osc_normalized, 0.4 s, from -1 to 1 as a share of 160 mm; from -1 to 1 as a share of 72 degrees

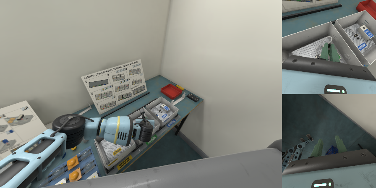R 167 -759 128, 0 3 -100, -27 -96 -3, 41. L 482 -90 66, 77 -13 -63, -18 -98 -1, 8. Base. Head -8 42. Camera 110 -11 638, 74 -10 -67, -14 -99 0

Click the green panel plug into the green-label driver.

[0.000, 0.000, 0.000, 0.000, 0.000, 0.000, 0.25, 0.000, 0.001, 0.047, 0.000, 0.000, 0.000, 1.00, 0.000, 0.000, 0.000, 0.000, 0.000]
